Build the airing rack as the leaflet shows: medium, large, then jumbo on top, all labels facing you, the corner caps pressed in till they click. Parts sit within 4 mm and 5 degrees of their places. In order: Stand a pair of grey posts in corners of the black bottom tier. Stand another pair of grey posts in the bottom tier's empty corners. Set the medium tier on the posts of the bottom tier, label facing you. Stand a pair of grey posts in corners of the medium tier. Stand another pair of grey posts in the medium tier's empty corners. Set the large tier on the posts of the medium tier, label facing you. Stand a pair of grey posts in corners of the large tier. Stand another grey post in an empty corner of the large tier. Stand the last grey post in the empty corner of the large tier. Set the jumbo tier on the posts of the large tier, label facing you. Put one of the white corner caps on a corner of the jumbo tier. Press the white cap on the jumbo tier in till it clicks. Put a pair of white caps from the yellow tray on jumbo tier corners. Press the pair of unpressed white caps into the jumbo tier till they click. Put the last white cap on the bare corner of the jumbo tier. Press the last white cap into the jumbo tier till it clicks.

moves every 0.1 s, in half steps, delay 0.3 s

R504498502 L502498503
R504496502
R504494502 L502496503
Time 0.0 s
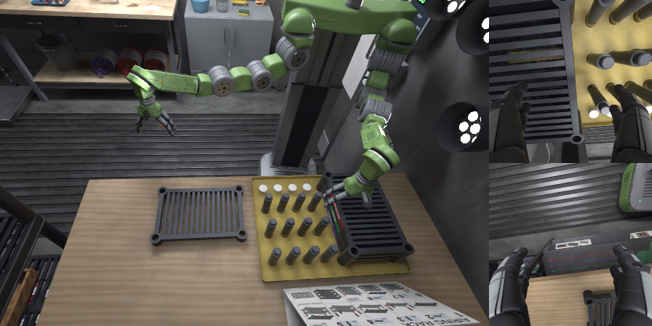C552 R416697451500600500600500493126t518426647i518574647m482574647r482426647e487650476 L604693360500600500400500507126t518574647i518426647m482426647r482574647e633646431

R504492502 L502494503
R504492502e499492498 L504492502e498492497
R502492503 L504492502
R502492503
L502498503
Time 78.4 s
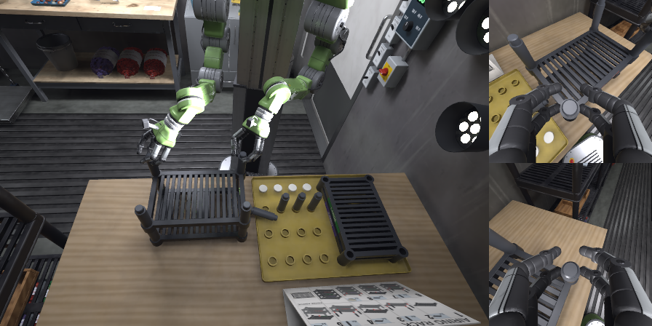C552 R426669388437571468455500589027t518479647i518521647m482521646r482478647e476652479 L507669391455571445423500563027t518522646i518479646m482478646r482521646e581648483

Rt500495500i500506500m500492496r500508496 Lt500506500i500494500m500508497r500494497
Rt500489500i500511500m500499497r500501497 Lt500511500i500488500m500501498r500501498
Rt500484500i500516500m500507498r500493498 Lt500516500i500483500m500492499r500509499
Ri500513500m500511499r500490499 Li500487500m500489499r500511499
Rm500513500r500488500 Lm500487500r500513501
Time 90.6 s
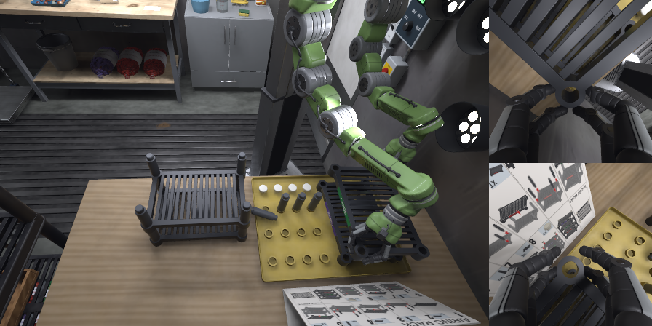C552 R598684312464586464430501571027t518478647i518521647m482525647r482474647e585635404 L653686395500600500430500571035t518525647i518474647m482489643r482511643e644643471

R437426499507526492500m500480493 L502424439502526496500t500492498i500512497m500495502r500505502
R438428503507528492500r500521493e489470478 L501426437502526493500i500511497m500495502r500505502e498416427
R440434507505528494500m500479493r500522492e489484478 L501432437503526490500i500512497m500498501r500502501e495416429
R446442507504526492500m500479492 L499440441503526490500e495432432
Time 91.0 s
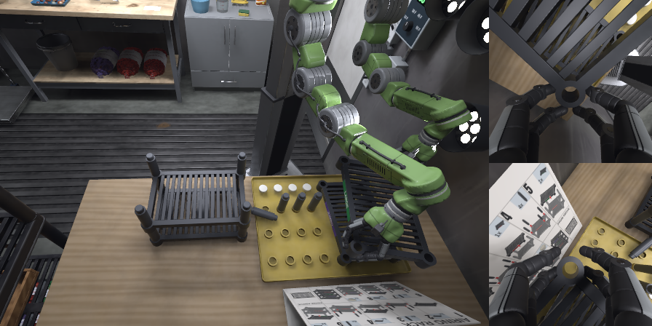C552 R585667309463589473442501582027t518478647i518521647m482525647r482474647e581628398 L654669382499600500443499582035t518525647i518474647m482488643r482512643e646630459

R459456508505520494500m500478492r500523492 L498454457502520493500t501491497i500513496m500501499r500499499
R476470508505512496500r500523491 L498468474501512494500
R490484510502506499500m500477492r500524491 L500486493
Rr500525491 Lt500489497i500515496m500502499r500498499
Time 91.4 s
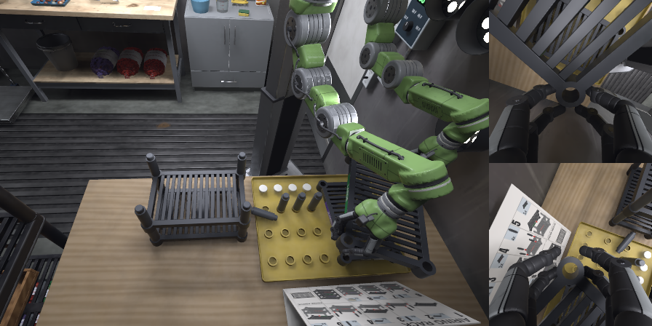C552 R573655309464592483459501591027t518478647i518521647m482525647r482474647e576622392 L654656369506600504460499591036t518526647i518474647m482485644r482515645e645613444

Rm500476491 Lt500488496i500517495m500504499r500496499
Rm500475491r500526490 Lt500487496m500505498r500495498
Lm500503499r500497499
Rm500474490r500527489 B499497494
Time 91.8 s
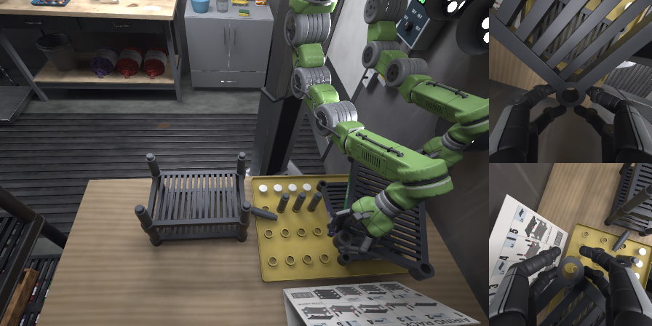C552 R570653310464592485463500593027t518478647i518521647m482525647r482475647e574619391 L654654366508600504463499593035t519526647i518474647m482487643r482513643e644609440

Lt500489497i500516496m500499501r500501501 B497492485
Rm500473490r500528489 Li500515496m500498501r500502501 B494487473
Lt500490497m500498501r500502501 B491482462
Rm500472489r500529488 Li500514496m500498501r500503501 B489477452
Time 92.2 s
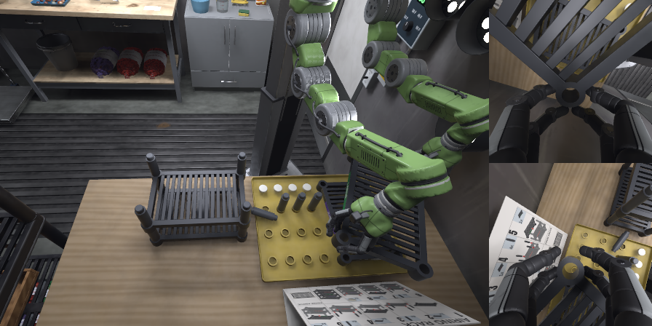C552 R568652310463592486464500593027t518478647i518521647m482525647r482475647e573619391 L652654365508600504464500593035t518525647i518474647m482490642r482510642e643609439

Li500513497m500498501 B487472443
Rm500471489r500530488 Lt500491498 B485469436
Rm500471488 Li500513496 B483466430
Rm500470488r500531487 B482464425
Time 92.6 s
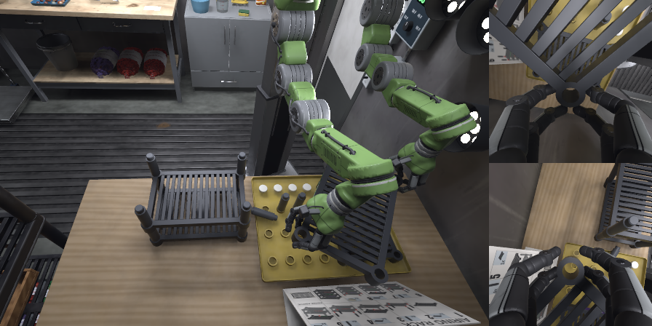C552 R536652313462592490475500597027t518478647i518521647m482525647r482475647e553619392 L626654358509600503475500597035t518525647i518474647m482488643r482512643e628609433

B481463421
Rm500469487r500532487 Lm500499500r500501500 B481463420
Rr500532486 Li500512497 B481463421
Rr500533486 Lm500498500 B481463422
